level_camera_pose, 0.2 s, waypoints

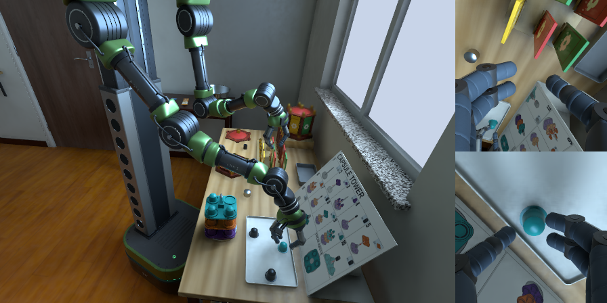R 214 673 516, 0 100 0, -80 0 60, 31, tips 0 -25 146, 12 23 147, -12 23 147. L 230 519 909, 3 99 -12, 96 1 27, 30, tips 0 24 146, 12 -23 146, -12 -23 147. Base. Camera 722, 1 53 85, 100 -3 0
R553668379500600500420500560031t500500500i500500500m500500500 L557630477503599488596501527030t500500500i500500500m500500500 B500500500

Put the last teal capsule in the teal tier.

R553672379500600500420500560031t500501500
